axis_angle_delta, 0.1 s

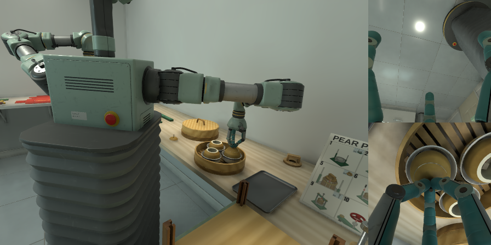R 336 -489 116, 0 0 -100, 42 91 0, 2, tips 0 -7 146, 8 5 147, -8 5 147. L 376 298 351, 0 0 -100, 0 -100 0, 142, tips 0 82 147, 71 -41 147, -71 -41 147. Base. Camera -533 -336 490, 94 12 -30, 14 -99 5

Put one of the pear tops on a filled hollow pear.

right position: 0.0 -0.1 -0.1; gripper: 0.8; thumb: 0.0 -0.4 0.0; index: 0.3 0.2 0.0; middle: -0.3 0.2 0.0
left position: 0.0 0.0 0.0
base: 0.0 0.0 0.0
